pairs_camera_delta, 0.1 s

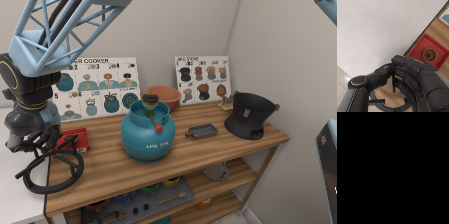R -405 98 551, -42 67 61, 48 -41 78, 0, tips 0 -11 175, 30 9 177, 0 12 178, -30 10 178. Camera 552, 11 -85 -52

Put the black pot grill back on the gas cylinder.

position x=+7 y=-48 z=-30 rotation rx=-0.2 ry=-0.2 rz=-0.7 grip=+1 thumb thumb_x=+0 thumb_y=+30 thumb_z=-19 index index_x=+0 index_y=-16 index_z=-8 middle middle_x=+0 middle_y=-19 middle_z=-8 ring ring_x=+0 ring_y=-16 ring_z=-8
